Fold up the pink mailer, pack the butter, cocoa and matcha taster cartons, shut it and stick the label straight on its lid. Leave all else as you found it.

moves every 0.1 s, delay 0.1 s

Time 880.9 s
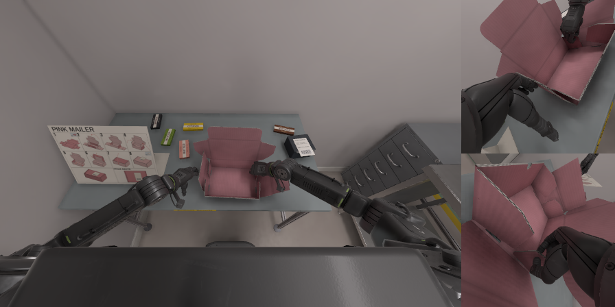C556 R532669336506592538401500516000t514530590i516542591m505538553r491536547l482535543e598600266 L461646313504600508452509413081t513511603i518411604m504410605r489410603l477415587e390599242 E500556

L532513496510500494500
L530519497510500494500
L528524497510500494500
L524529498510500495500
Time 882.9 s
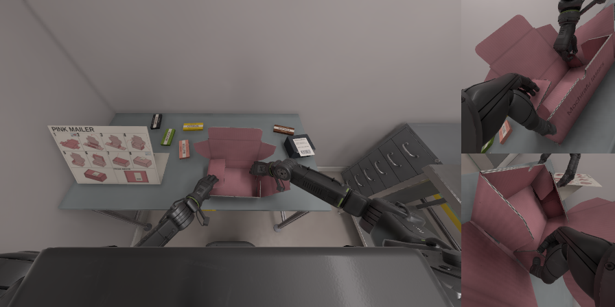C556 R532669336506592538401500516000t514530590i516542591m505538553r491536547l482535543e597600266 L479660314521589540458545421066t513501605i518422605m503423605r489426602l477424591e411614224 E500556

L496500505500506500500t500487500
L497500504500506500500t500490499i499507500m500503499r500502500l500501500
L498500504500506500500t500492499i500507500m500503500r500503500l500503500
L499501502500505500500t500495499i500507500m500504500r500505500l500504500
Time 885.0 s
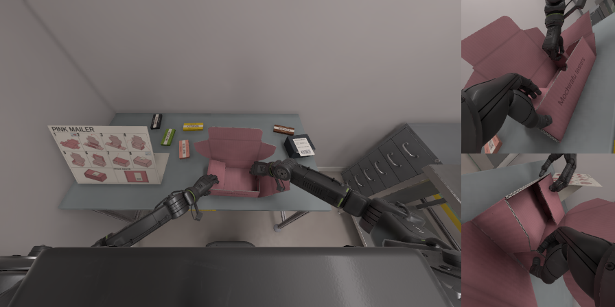C556 R532669336506592538401500516000t514530590i516542591m505538553r491536547l482535543e597600266 L479663316523593528439536429050t513491605i518429606m504428605r490430602l476431592e398607246 E500556

L496499502489511510500t499509499m500494500r500492500
L496499501489512511500m500496500r500496500
L496499501489513511500t500501500
L496499502490515511500l500499500e494472546
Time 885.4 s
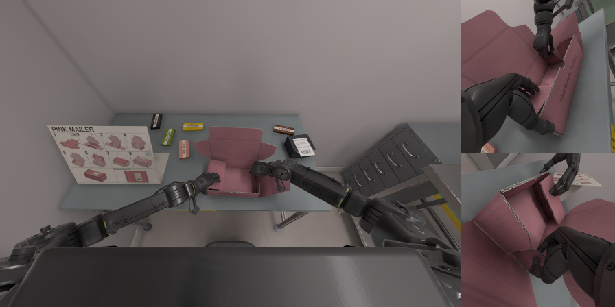C556 R532669336506592538401500516000t514530590i516542591m505538553r491536547l482535543e597600266 L479663316516597516429523434068t512501604i518421606m504420605r489421602l477421590e395601256 E500556

L496499503491516510500e497472544
L495500504492517510500m499501500l500499500e500473541
L495501504494517508500m499502501e502475536
L495502504496518506500r500501500
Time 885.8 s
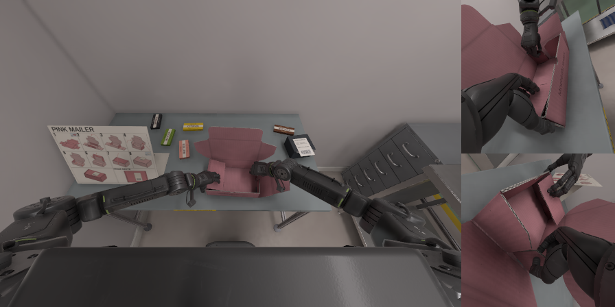C556 R532669336506592538401500516000t514530590i516542591m505538553r491536547l482535543e597600266 L477663317507600505416508446068t513501604i518421606m503418605r490420602l476420590e394593270 E500556

L495502504497518504500m500503501
L494502505498519504500
L494504507499524503500m501504500
L495504508499527502500
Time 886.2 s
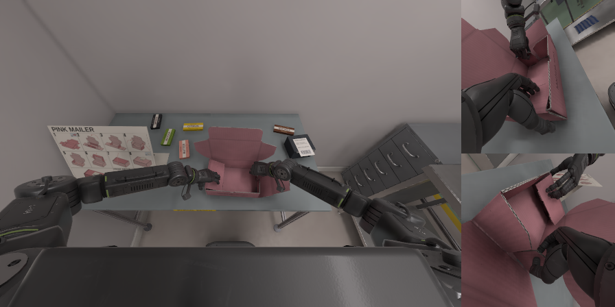C556 R532669336506592538401500516000t514530590i516542591m505538553r491536547l482535543e597600266 L475664319501600501405501467068t513501604i518421606m503419605r490421602l476420590e396584282 E500556

L497503507499521501500m501505500
L498501504500512500500
L499500501500505500500
Lm500504501
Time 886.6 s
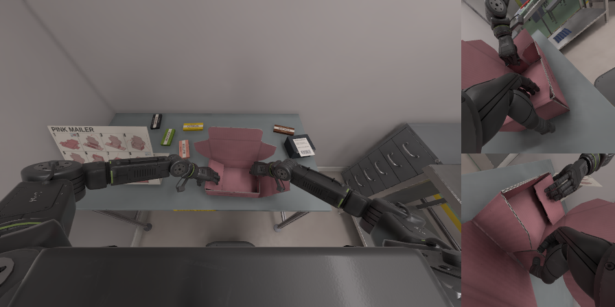C556 R532669336506593537401500516000t514530590i516542591m505538553r491536547l482535543e597600266 L474664321500600500401500488067t513501604i518421606m504421605r490421602l476420590e398581286 E500556

hold
Lm500504500
L500501499
L500504500500502498500t500495500i500503500m500500499r500505500l501504502
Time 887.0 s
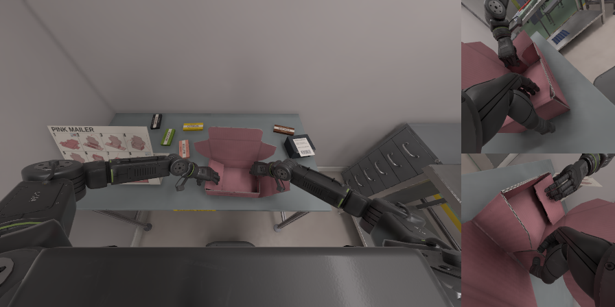C556 R532669336506593538401500516000t514530590i516542591m505538553r491536547l482535543e597600266 L474664321500600500401500490067t513501604i518421606m504421605r490421602l476420590e398581287 E500556

L501508501500506493500m500499500
L502509501500508491500t500495500r500505500l500504501
L504508501t500495500i500498499r500499500l500506501
L504506500t500495500i500497500l500506500
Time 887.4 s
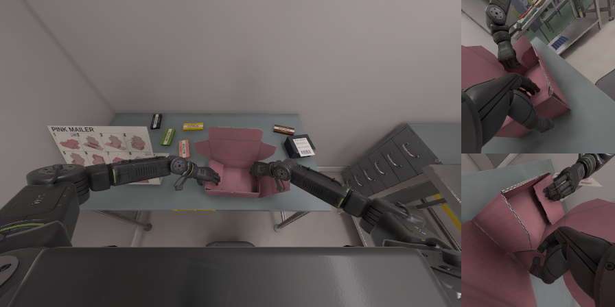C556 R532669336506592538401500516000t514530590i516542591m505538553r491536547l482535543e598600266 L475667321508600500400508496061t513495605i518423605m504420605r490425602l477426592e399585285 E500556

L505504499t500495500l500506500
L505503499t500496500i500499500l500505500
L505503499t500496500l500506500
L504503499t500496500i500499500l500505500
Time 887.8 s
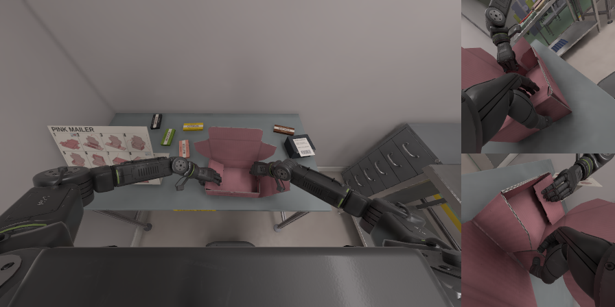C556 R532669336506592538401500516000t514530590i516542591m505538553r491536547l482535543e597600266 L476668321509600500400509497058t513490605i518420605m504420605r490423602l477433592e400586285 E500556

L504502499l500505500
L503504499t500501500i500501500r500501500l500495501
L501507499500500501500t500493499i500505500m500502500l500487500
L500509499500500503500
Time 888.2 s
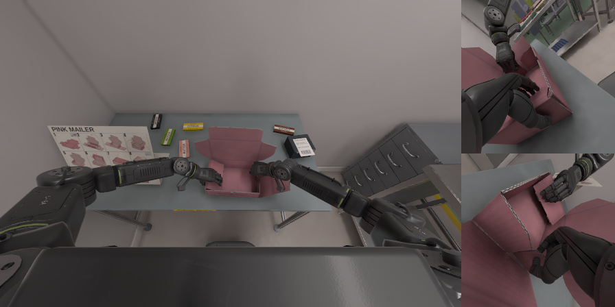C556 R532669336506592538401500516000t514530590i516542591m505538553r491536547l482535543e598600266 L477669321509600500400509497057t513490605i518420605m504420605r490423602l477433592e401586285 E500556

L498510500500500505500m500502500r500502500l500494499
L498509500500500506500t501492499i500504500m500503500l500501500
Rt503514493i504485485 L498508500500500506500t501492499i500504500m500503500r500503500
L498507500500500505500t501491499i500505500m500504500r500503500
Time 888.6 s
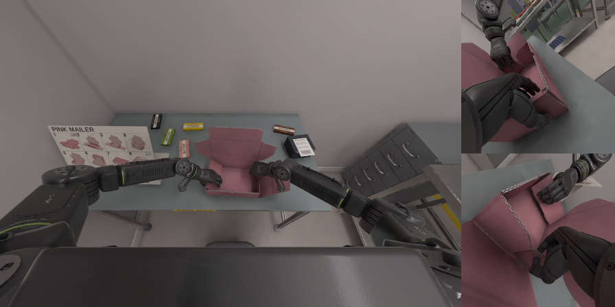C556 R532669336506592538401500516000t514530590i516542591m505538553r491536547l482535543e598600266 L476672321504600500400504497049t513485604i518425605m504423605r490425602l477425592e403587286 E500556

L497506500500500505500t501490499i500505500m500504500r500504500l500501500e505496507
L497505499500500504500t500490499i500506500m500505500r500504500
L497505499500500504500t500489498i500506500m500505499r500504500l500501500
L497503499500500502500t501488498i500507500m500505500r500504500l500501500
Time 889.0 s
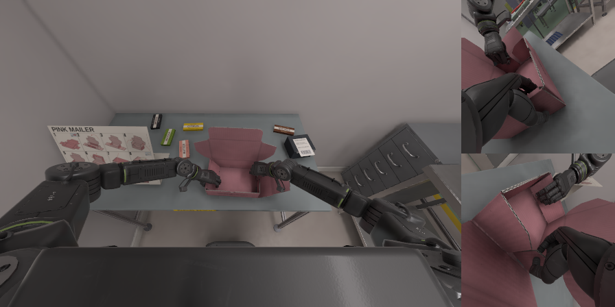C556 R532669336506592538401500516000t514530590i516542591m505538553r491536547l482535543e597600266 L475674321499600500400499497038t513479603i518430605m504427605r490429602l477427592e404586288 E500556

L497501499500500499500t501488498i500507500m500505500r500505500
L497500499500500496500t501487497i500507499m500504500l500501500
L497499499500500494500t501487496i500508499m500505499r500505500l500501500
L498499500501500493500t501486496i500508499m500505499r500505500l500501500
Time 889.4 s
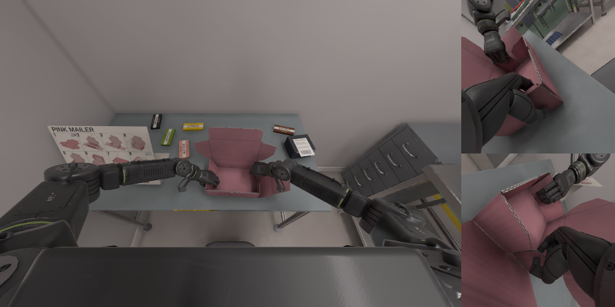C556 R532669336506593538401500516000t514530590i516542591m505538553r491536547l482535543e598600266 L474674321500600500400500497027t513473603i518435605m504432605r490433602l477428592e403586288 E500556

L498499500501500493500t501487496i500509499m500505499r500506500l500501500
L498498500501500493500t501486496i500509499r500506499l500501500
L499498500501500493500t502484495i500510498m500505499r500506499l500501500
L499498499501500493500t502483494i499510498m500505499r500506499l500501500
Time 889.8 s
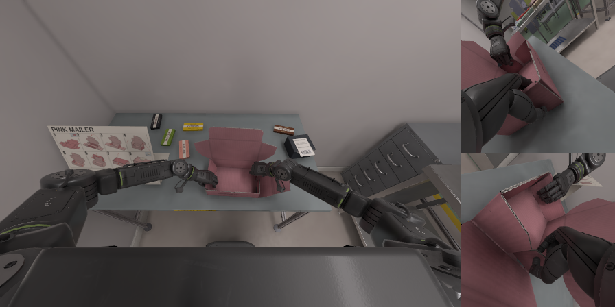C556 R532669336506593537401500516000t514530590i516542591m505538553r491536547l482535543e597600266 L473674321509600500400509497022t513471603i518437605m504435604r489435602l477430592e401589283 E500556

L500498499500500493500t502482493i499511497r501507499l499501500
L500499499500499494500t502481492i499512497m500506499l499501500
Lt502480492l500502500
Lt502479492i500512498r500507498
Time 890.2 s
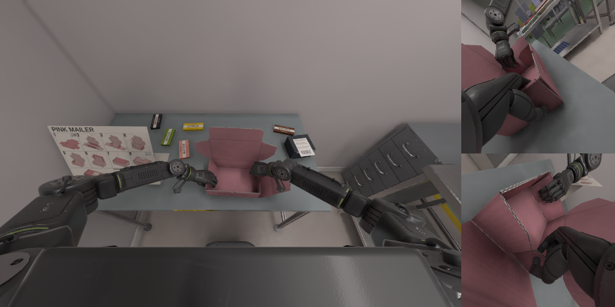C556 R532669336506593537401500516000t514530590i516542591m505538553r491536547l482535543e598600266 L473673321515599500401515497021t513471603i517438605m504436605r490436602l477431592e401591281 E500556

L501498499t502478490i500513497m500506498l500502500
Lt503477490i500514497m500507498l500502500
Lt503476489r500507499
Lt503475488i499515496m500507498r500507499l500502500
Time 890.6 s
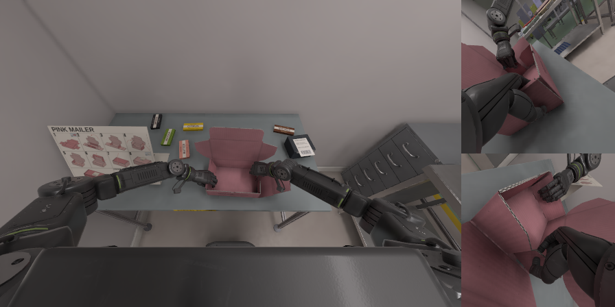C556 R532669336506592538401500516000t515530590i516542591m505538553r491536547l482535543e598600266 L473673321516599500401516497018t513469603i518440605m504438604r490437602l477433592e401591280 E500556

Lt503474487i499515495m500508498r500507499l500502500
Li499515495r501508498l500502500
Ll500502500
Li500513496r501507498l500502500
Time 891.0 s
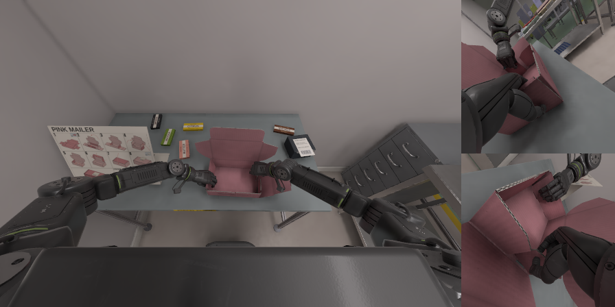C556 R532669336506592538401500516000t515530590i516542591m505538553r491536547l482535543e598600266 L473673321516599501401516497013t513467602i517443604m503441604r490440602l477435592e401591280 E500556

Ll500503500
Lr500506499
hold
Lt502476489r500504499l500502500
L501499500500500502500t501484493i500507498m500502499r500503499l500501500
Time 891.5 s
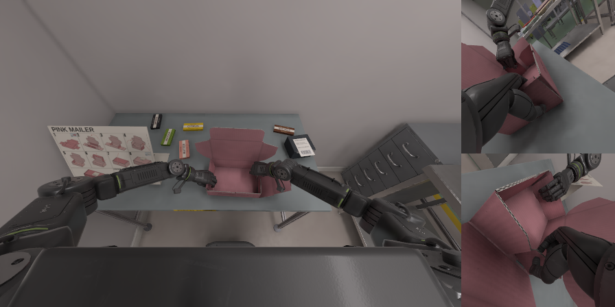C556 R532669336506592538401500516000t515530590i516542591m505538553r491536547l482535543e598600266 L473673321515599501401515497012t513467603i518444604m503441604r490440602l477437591e401591280 E500556

L501500500500499506500t500490496i500504499m500501500r500502500
L501500500500499509500t499494498i500501500m500499500
L501500500499499512500t499497499i499500500m500499500e505484520
L502500499499500513500t499498499i500499500m500498500r500504499
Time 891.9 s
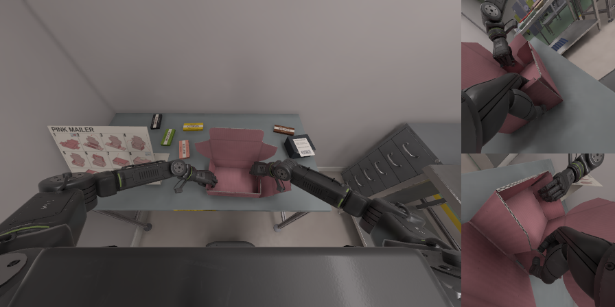C556 R532669336506593537401500516000t515530590i516542591m505538553r491536547l482535543e597600266 L473674321507600501400507497015t513468603i518442604m503440604r490440602l477438591e401588284 E500556

L502500500499500514500t499498500m500500501
L501500500500500511500r500503499
Lt500496499r500500501
hold
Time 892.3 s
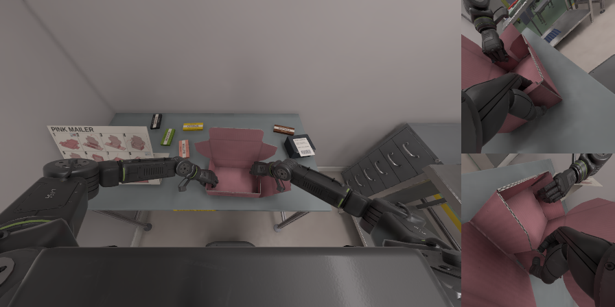C556 R532669336506593537401500516000t515530590i516542591m505538553r491536547l482535543e597600266 L473673322494600500400494497016t513469604i518441604m503440605r489441602l477438591e404583290 E500556

Lt500497499
L500500499
Lt500498500r500502499
Rt502514494i504484485 Lt500494498i500503500m500501499r500503499
L500501499t502482493i499509499m500504499r500504499l500501500
L499501499500500499500t504472485i499514496m500508497r500505499l500502500
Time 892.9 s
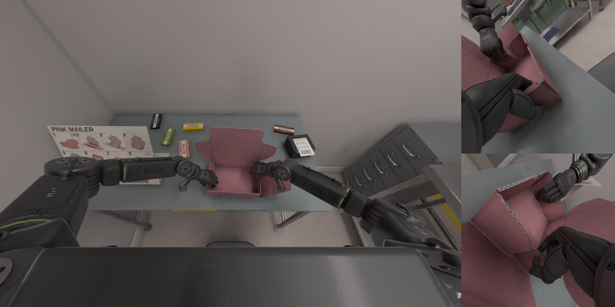C556 R532669336506593537401500516000t515530590i516542591m505538553r491536547l482535543e597600266 L473673322493600500400493497016t513469604i518442604m503440605r489440602l477438591e404583290 E500556

Lt504471484i499515496
L500500499500499498500t504471484i500515495m500508498r501506499l500502500
L500500499500499496500l500502500
L500499500500500495500t503477487i500514495m500507498
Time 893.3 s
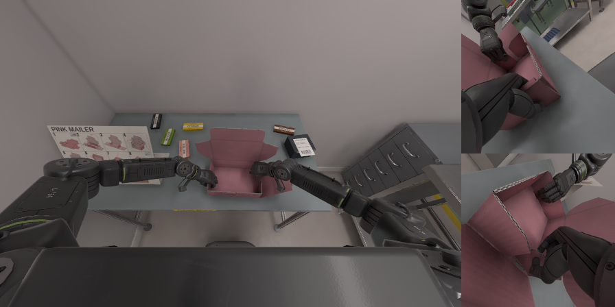C556 R532669336506593537401500516000t515529591i516541590m505538553r491536547l482535543e598600266 L473674321494600500400494497005t513462601i517446604m503443604r489442602l477440591e404584289 E500556

L500498499500500493500i499515495r500505499l500502500
L500498499500500492500
L500498499501500491500
L499499500501499491500
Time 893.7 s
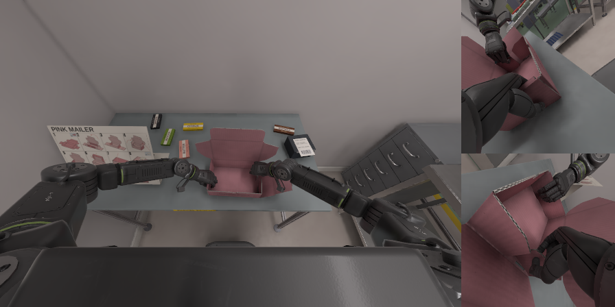C556 R532669336506593537401500516000t515529591i516541591m505538553r491536547l482535543e597600266 L473673321503600500400503497004t513462602i518447604m503444604r489443602l477441592e402587286 E500556

L499498500501499492500
L499498500501499492500
L499498499501499492500t503475485i500512495r500504499
L500497499501498492500t503474485
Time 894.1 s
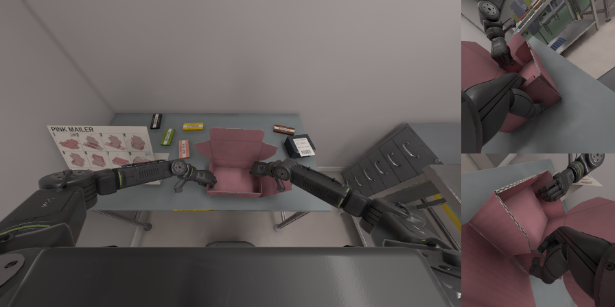C556 R532669336506593537401500516000t515529591i516541590m505538553r491536547l482535543e597600266 L473674321509600500400509498004t513464602i517448604m503446604r490444602l477441591e401589283 E500556

L500497499m501504498
Rt502516492 Lm501503499
L500498500
Lm500503499
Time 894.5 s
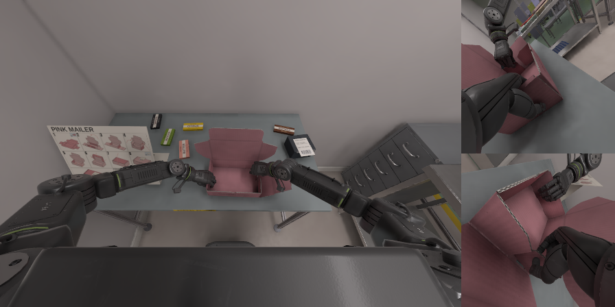C556 R532669336506593537401500516000t514529591i516541590m505538553r491536547l482535543e597600266 L473673321513599501401514498005t514464603i518449604m504446604r489445602l477440591e400590281 E500556

hold
Lt502474486i499510496
L501499499499498499500t501481491i499506498m500501500r500502500l500502500
L501500499497499501500t500486494i499503499m500499500r500501500
L501502500494499504500t499490496i499501499m500498500l501501500
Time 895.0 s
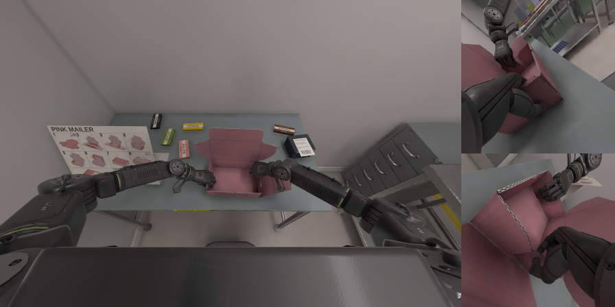C556 R532669336506593537401500516000t514529591i516541590m505538553r491536547l482535543e597600266 L473673321512599500401512498006t513465603i518448604m504446604r489445602l477440591e401590282 E500556

L501505500492499506500t499493497i500499500m500498500
L501507501491499508500t499495498i500499500l500501500e515495518
L501509501490499510500t500496499m500499501r501500500l499500500e517495519
L500510501492499508500t500497500i500499501m500499501
